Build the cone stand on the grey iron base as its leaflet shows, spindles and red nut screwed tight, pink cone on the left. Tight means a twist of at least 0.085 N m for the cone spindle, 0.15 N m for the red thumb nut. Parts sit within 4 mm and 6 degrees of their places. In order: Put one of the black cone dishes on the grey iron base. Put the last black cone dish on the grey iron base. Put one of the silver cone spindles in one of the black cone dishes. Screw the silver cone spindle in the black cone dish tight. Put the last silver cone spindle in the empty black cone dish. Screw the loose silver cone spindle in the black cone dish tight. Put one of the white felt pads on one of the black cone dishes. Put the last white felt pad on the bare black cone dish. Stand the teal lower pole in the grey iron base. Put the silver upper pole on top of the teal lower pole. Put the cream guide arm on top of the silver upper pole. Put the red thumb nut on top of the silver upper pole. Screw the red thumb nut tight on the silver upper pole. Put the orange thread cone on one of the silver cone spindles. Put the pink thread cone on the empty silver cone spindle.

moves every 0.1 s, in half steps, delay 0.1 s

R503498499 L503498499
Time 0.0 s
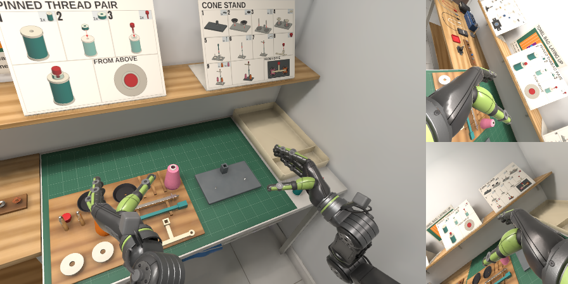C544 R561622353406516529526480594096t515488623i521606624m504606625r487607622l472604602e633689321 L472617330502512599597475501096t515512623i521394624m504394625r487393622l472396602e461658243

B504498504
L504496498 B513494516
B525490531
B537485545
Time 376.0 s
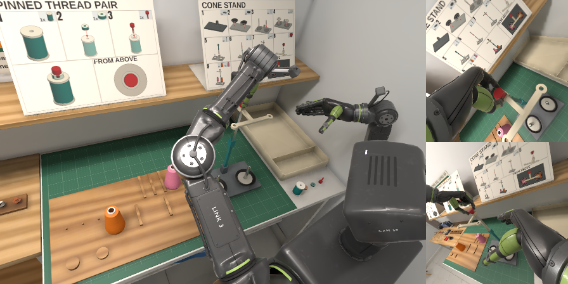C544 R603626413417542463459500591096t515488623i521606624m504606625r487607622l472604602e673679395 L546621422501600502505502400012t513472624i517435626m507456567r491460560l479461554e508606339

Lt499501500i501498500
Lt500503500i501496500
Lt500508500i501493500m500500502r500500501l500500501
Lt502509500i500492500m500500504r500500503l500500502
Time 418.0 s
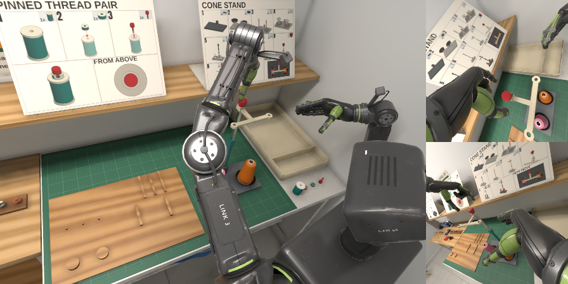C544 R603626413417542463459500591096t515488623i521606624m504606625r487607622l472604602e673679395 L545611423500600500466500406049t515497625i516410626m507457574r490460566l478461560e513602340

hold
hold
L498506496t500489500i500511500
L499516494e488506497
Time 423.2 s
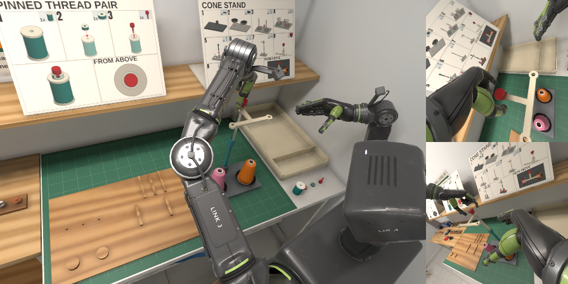C544 R603626413417542463459500591096t515488623i521606624m504606625r487607622l472604602e673679395 L546621422501600501459501409037t515489624i515418625m506457574r490460566l479461559e507607339

hold
L500498496
hold
Lt500494500i500506500
Lt500488500i500512500
Lt500488500i500512500
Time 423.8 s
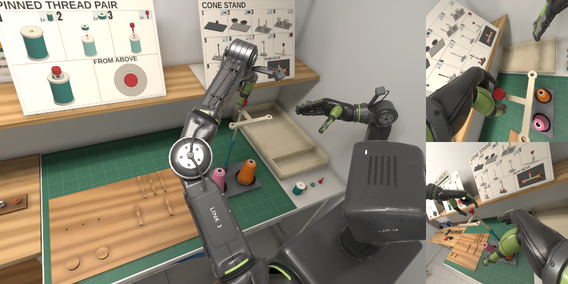C544 R603626413417542463459500591096t515488623i521606624m504606625r487607622l472604602e673679395 L546621422501600501459501409032t515486624i515421625m506457574r490460566l478461560e507607339

Lt500490500i500512500
Lt500491500i500512500
Lt500492500i501511500
Lt500501500i500501500
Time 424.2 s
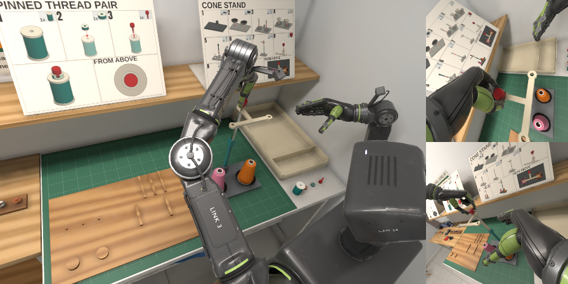C544 R603626413417542463459500591096t515488623i521606624m504606625r487607622l472604602e673679395 L546621422501600501459501409014t515475624i515434626m506457574r490460566l478461560e507607339

Lt501497499i501505498m500500499r500500499l501499499
Lt501494498i501506497m500500497r500500497l501500497
Lt501491498i501508498
Lm500500497r500500497l501500497
Lm500500497r500500497l501500497
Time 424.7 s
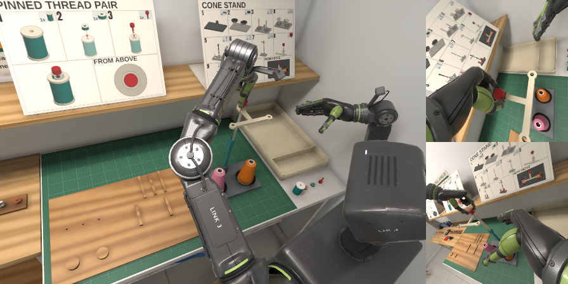C544 R603626414417542463459500591096t515488623i521606624m504606625r487607622l472604602e673679395 L546621422501600501459501409014t515475624i515435625m506457572r490460564l479461557e507607339

Lm500500497
Lm500500497r500500497l500500498
L497496498
L496496502m500500497r500499498l500499498
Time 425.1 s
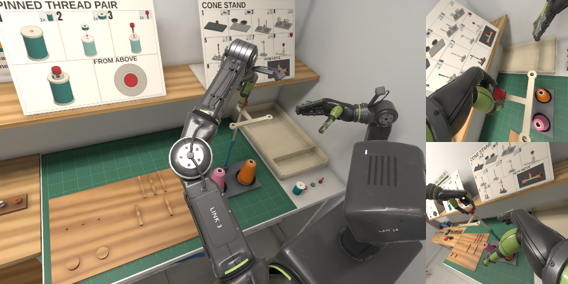C544 R603626413417542463459500591096t515488623i521606624m504606625r487607622l472604602e673679395 L546621422501600501459501409014t515475624i515435625m506456568r490460561l479461554e507607339

L495498504
L495498504
L496498502m500499499r500499499l500499499
L496496502e510490499
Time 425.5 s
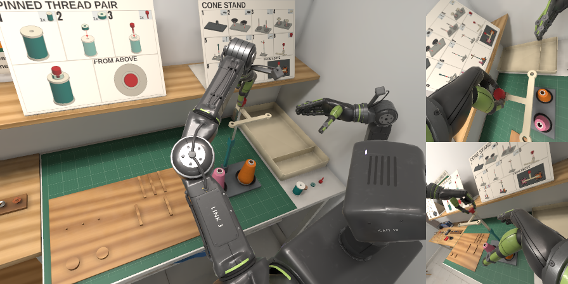C544 R603626414417542463459500591096t515488623i521606624m504606625r487607622l472604602e673679395 L545621423501600500459501409014t515475624i515435625m506456565r490459559l479460553e508607340

L495496504e511486498
L495498504i501508498r499499499e509490501
L495498504e509492501
L495498504e511492502
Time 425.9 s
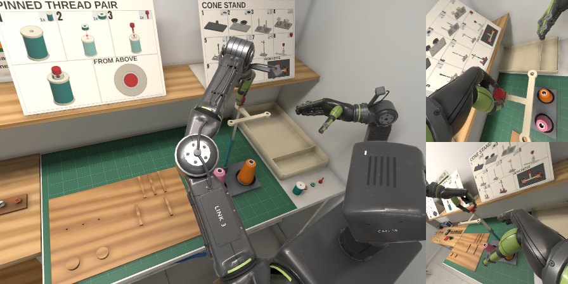C544 R603626413417542463459500591096t515488623i521606624m504606625r487607622l472604602e673679395 L544621425501600500459501409015t515475624i515435626m506455565r490458558l478459552e509605340

hold
hold
hold
L500498496
L503498492
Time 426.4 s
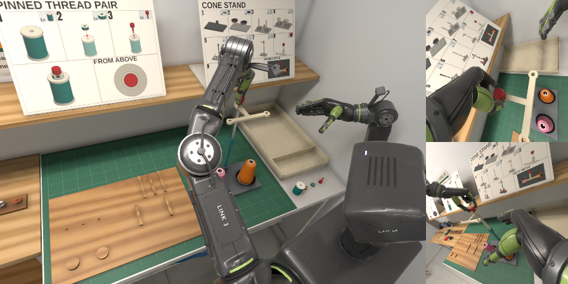C544 R603626413417542463459500591096t515488623i521606624m504606625r487607622l472604602e673679395 L544621426501600500459501409015t515475624i515435626m506455565r490458557l478459552e510604340

L502498489
L503498488e494492494
L503498488
L503496488
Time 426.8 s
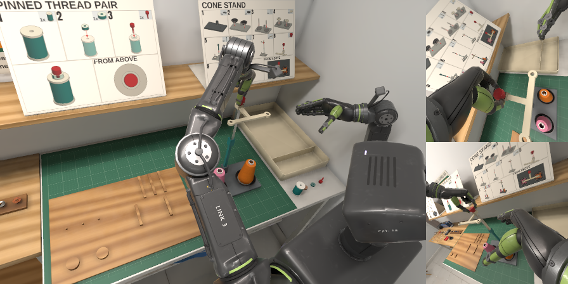C544 R603626414417542463459500591096t515488623i521606624m504606625r487607622l472604602e673679395 L544621424501600500459501409014t515475624i515435626m506455565r490458557l478459552e509604338

L502498489
L504498491
hold
hold
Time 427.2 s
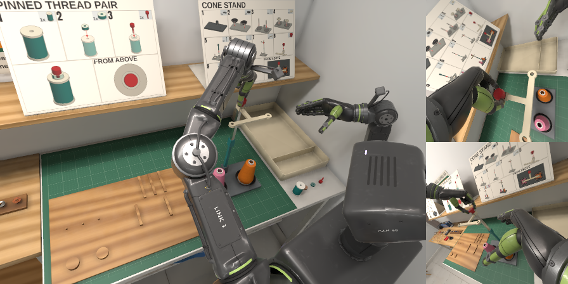C544 R603626413417542463459500591096t515488623i521606624m504606625r487607622l472604602e673679395 L545621423501600501459501409014t515475624i515435625m506455565r490458557l478459552e508603337

hold
L502498494
hold
hold
L499498494
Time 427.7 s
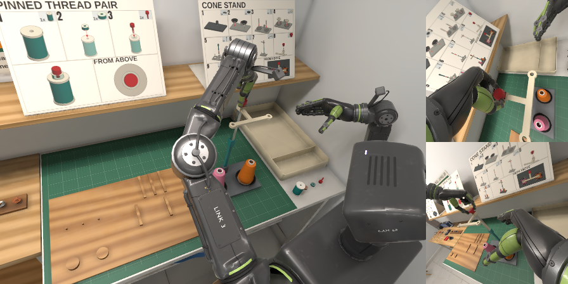C544 R603626413417542463459500591096t515488623i521606624m504606625r487607622l472604602e673679395 L546621422501600501459501409014t515475624i515435625m506455565r490458557l478459552e507603337

hold
hold
L497498501
L495498504
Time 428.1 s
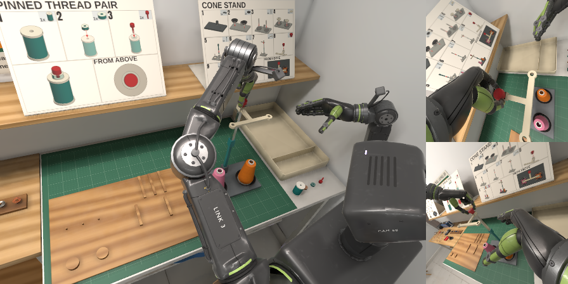C544 R603626413417542463459500591096t515488623i521606624m504606625r487607622l472604602e673679395 L546621422501600501459501409014t515475624i515435625m506455565r490458557l478459552e507603337

L494498506
L494498506
L496498507
L497496505
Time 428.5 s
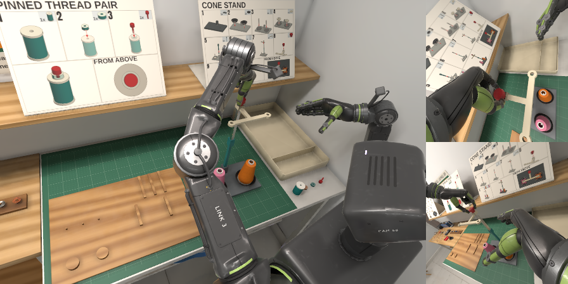C544 R603626413417542463459500591096t515488623i521606624m504606625r487607622l472604602e673679395 L544621424501600500459501409014t515475624i515435625m506455565r490458557l478459552e509604338

L495498504
L496498502e509494501
hold
hold
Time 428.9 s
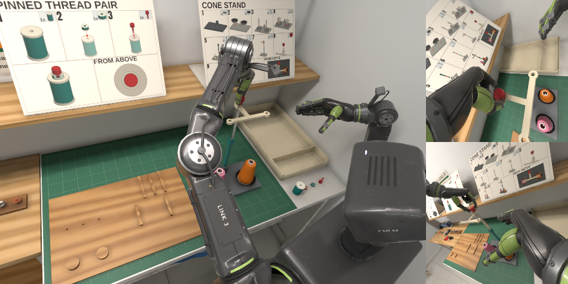C544 R603626413417542463459500591096t515488623i521606624m504606625r487607622l472604602e673679395 L544621426501600500459501409015t515475624i515435625m506455565r490458557l478459552e510603339

L499498494
L501498491
L503498488
L504498486
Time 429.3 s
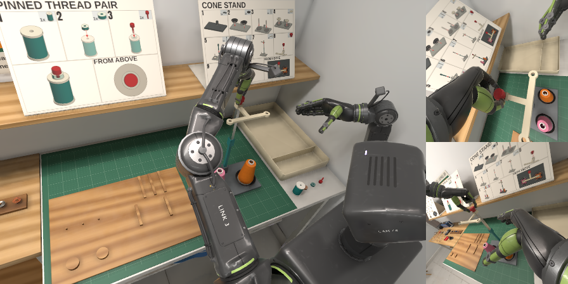C544 R603626414417542463459500591096t515488623i521606624m504606625r487607622l472604602e673679395 L544621425501600501459501409014t515475624i515435626m506455565r490458557l478459552e510603338

L503498488
L502498489
L504498491
L503498492
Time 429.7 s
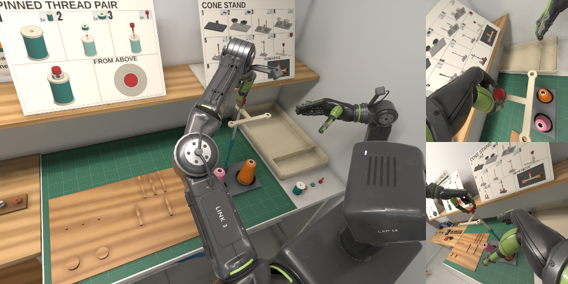C544 R603626413417542463459500591096t515488623i521606624m504606625r487607622l472604602e673679395 L545621423501600501459501409014t515475624i515435625m506455565r490458557l478459552e508603337

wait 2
Lt501494499i501506499
Lt500498500i500502500
Lt500501500i500499500
Lt500503500i500497500
Lt500505500i500495500
Lt500515500i500483499m500501503r500502503l500501503
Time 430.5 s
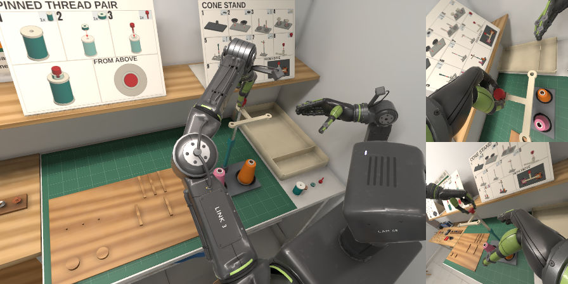C544 R603626413417542463459500591096t515488623i521606624m504606625r487607622l472604602e673679395 L545621423501600501459501409017t515477624i515433626m506455565r490458557l478459552e508603337

Lt500511500i500485499m500502504r501503504
Li500490500m500500506r500501506
Li500498500m500500506r500500504l501502503
Lr500499503l501502503
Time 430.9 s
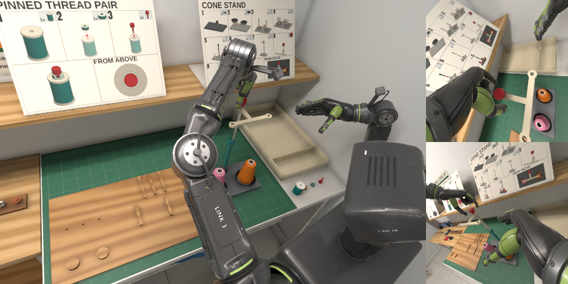C544 R603626413417542463459500591096t515488623i521606624m504606625r487607622l472604602e673679395 L545621423501600501459501409036t515489624i515418625m506457569r490460562l478460555e508603337

Lm500500503r500500502
Lr500500502l500500502
hold
hold
L499484494l500499501
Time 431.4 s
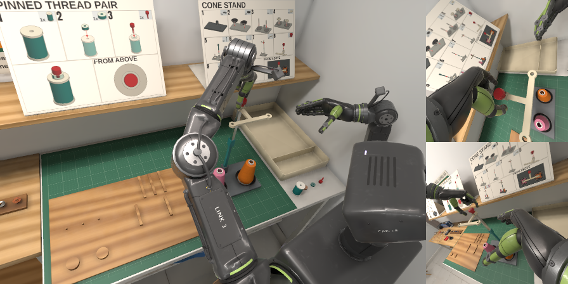C544 R603626413417542463459500591096t515488623i521606624m504606625r487607622l472604602e673679395 L545621423501600501459501409037t515489624i515418625m506456574r490460566l479462559e508603337

L499470494
L499460494
L495454492499498497500e524474496
L476460475498492489500e488480478
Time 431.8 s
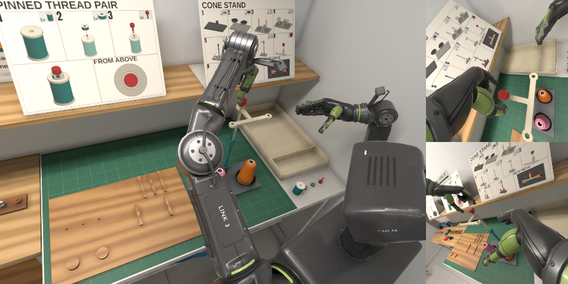C544 R603626413417542463459500591096t515488623i521606624m504606625r487607622l472604602e673679395 L545615422501600500460501409037t515489624i515418625m506456574r490460566l478461559e510600337

L455472455499486480500
L440488442497484475500
L435496439497482472500
L437504438497482472500
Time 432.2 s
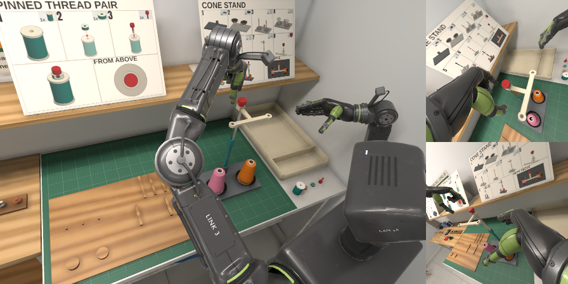C544 R603626413417542463459500591096t515488623i521606624m504606625r487607622l472604602e673679395 L535610413516599500470505405037t515489624i515418625m506456574r490460566l478461559e500599329

L443510442497482472500e427530436
L448516445495482471500e436532437
L450526449495482471500e440540438
L452534452497482472500
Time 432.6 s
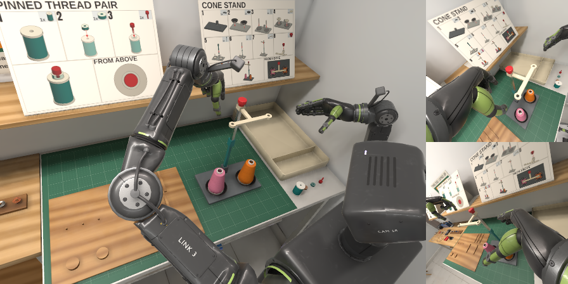C544 R603626413417542463459500591096t515488623i521606624m504606625r487607622l472604602e673679395 L524613401538593501485507401037t515489624i515418625m506456574r490460566l478461559e483606315

L454540454495482471500
L455544455495482471500
L457544456497482472500
L459544457497482472500
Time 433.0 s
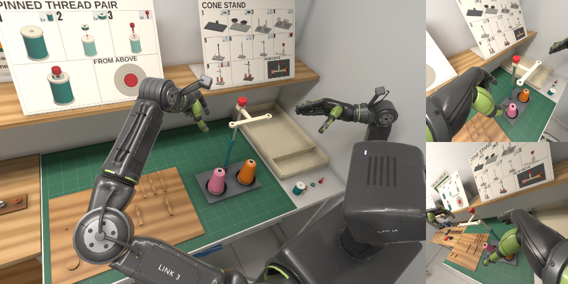C544 R603626413417542463459500591096t515488623i521606624m504606625r487607622l472604602e673679394 L514622391557582505501506400037t515489624i515418625m506456574r490460566l478461559e472617301

L461544458496482473500
L466538464498486477500
L475528472498490482500
L481520481499492487500e496512466
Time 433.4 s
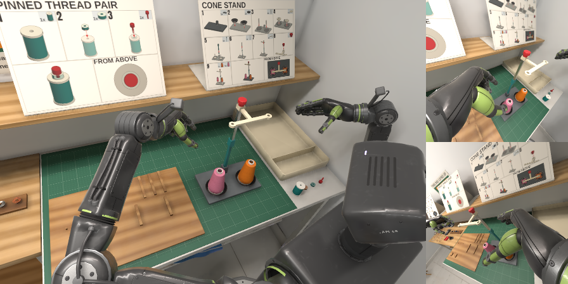C544 R603626413417542463459500591096t515488623i521606624m504606625r487607622l472604602e673679394 L506631384570570512514502401037t515489624i515418625m506456574r490460566l478461559e466628286

L488514485498494492500
L494506491
hold
L499498497500500500500
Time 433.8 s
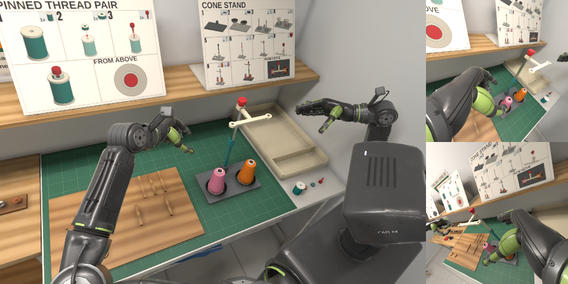C544 R603626413417542463459500591096t515488623i521606624m504606625r487607622l472604602e673679395 L504633381573567514518500402037t515489624i515418625m506456574r490460566l478461559e466630280

hold
hold
hold
hold
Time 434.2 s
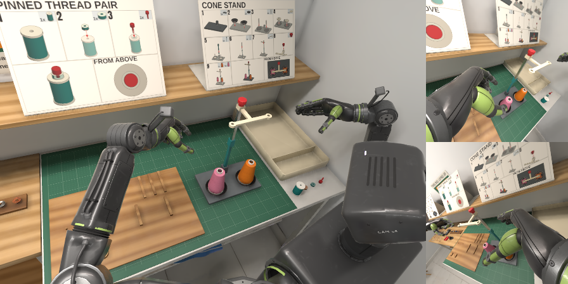C544 R603626413417542463459500591096t515488623i521606624m504606625r487607622l472604602e673679395 L504633381573566514518500402037t515489624i515418625m506456574r490460566l478461559e466630280

L501498498
hold
hold
hold
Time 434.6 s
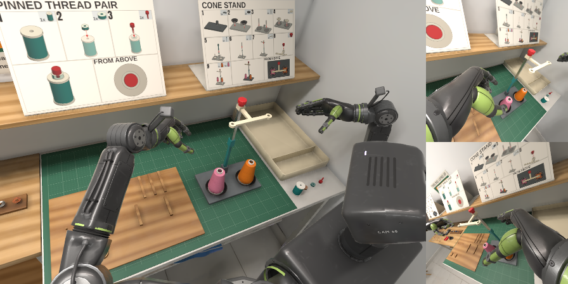C544 R603626413417542463459500591096t515488623i521606624m504606625r487607622l472604602e673679395 L504633381573567514518500402037t515489624i515418625m506456574r490460566l478461559e466630280

done
